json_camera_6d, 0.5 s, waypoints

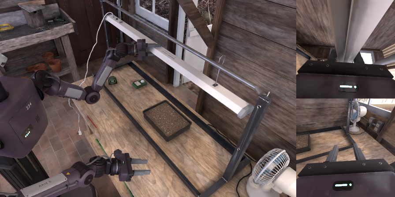R -9 296 910, 93 12 34, 23 55 -81, 45. L 60 -279 1196, 100 -3 1, -1 -74 -67, 39. Camera 1085, -1 -74 -67
{"right": {"position": [-0.009, 0.296, 0.910], "rotation": [0.282, -0.830, -0.481, 0.230, 0.545, -0.806], "gripper": 0.045}, "left": {"position": [0.060, -0.279, 1.196], "rotation": [-0.028, -0.674, 0.738, -0.009, -0.738, -0.674], "gripper": 0.039}}

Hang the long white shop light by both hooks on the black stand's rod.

{"right": {"position": [-0.010, 0.296, 0.910], "rotation": [0.282, -0.830, -0.481, 0.230, 0.545, -0.806], "gripper": 0.045}, "left": {"position": [0.049, -0.258, 1.204], "rotation": [-0.027, -0.678, 0.735, -0.006, -0.735, -0.678], "gripper": 0.029}}
